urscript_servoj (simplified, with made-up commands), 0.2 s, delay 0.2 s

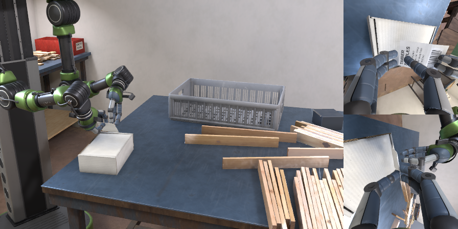R joints -19 35 70 23 -108 -95, 557 111 180, -44 77 -47, -25 40 88, 0, tips 0 -8 145, 12 5 146, -12 5 146. L joints 20 -5 119 64 -83 119, 499 196 148, 30 -40 -87, 53 -69 50, 13, tips 0 16 146, 12 -15 147, -12 -15 147. Torso joints 639. Base. Camera 1781 -607 717, -70 63 -34, 67 74 -1
right: servoj([-0.3278, 0.6125, 1.2222, 0.4002, -1.8768, -1.6631])
right: rq_move(255)
right: set_thumb([0.000, -0.008, 0.145])
right: set_index([0.012, 0.005, 0.146])
right: set_middle([-0.012, 0.005, 0.146])
left: servoj([0.3429, -0.0936, 2.0803, 1.1222, -1.4431, 2.0708])
left: rq_move(228)
left: set_thumb([0.000, 0.016, 0.146])
left: set_index([0.012, -0.015, 0.147])
left: set_middle([-0.012, -0.015, 0.147])
set_torso([0.639])
set_base([0.000, 0.000, 0.0000])

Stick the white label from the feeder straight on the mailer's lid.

right: servoj([-0.3189, 0.5895, 1.1816, 0.4145, -1.7874, -1.7248])
right: set_thumb([0.000, -0.004, 0.143])
right: set_index([0.012, -0.001, 0.143])
right: set_middle([-0.012, -0.001, 0.143])
left: servoj([0.3288, -0.0936, 2.0784, 1.1163, -1.4314, 2.0748])
left: set_thumb([0.000, 0.015, 0.146])
left: set_middle([-0.012, -0.014, 0.147])
